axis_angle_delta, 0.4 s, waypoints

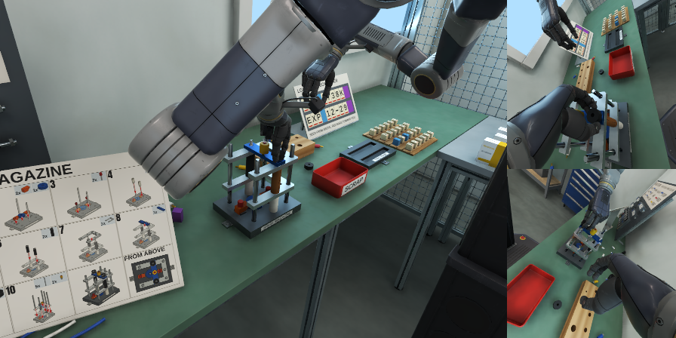R 457 -271 253, 0 1 -100, 2 100 1, 43, tips 15 18 124, 23 75 125, 6 76 125, -10 40 66, -22 39 59. L 369 -6 202, 0 1 -100, -48 88 1, 24, tips 15 -28 124, 24 -68 125, 6 -66 125, -10 -42 56, -22 -42 51. Base. Camera -118 569 608, 60 -61 -52, -69 -72 5

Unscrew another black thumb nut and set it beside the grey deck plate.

right position: 0.0 -0.1 0.0; thumb: 0.0 -0.1 0.0; index: 0.1 0.1 0.0; middle: 0.0 0.1 0.0; ring: 0.0 0.1 0.0; little: 0.0 0.0 -0.1
left position: 0.0 -0.3 0.0; rotation: 0.00 -0.02 1.00 22.0; gripper: 2.3; thumb: -0.1 0.1 0.0; index: 0.0 0.0 0.0; middle: 0.0 0.0 0.0; ring: 0.0 0.0 0.0; little: 0.1 0.1 0.1
base: 0.0 0.0 0.0
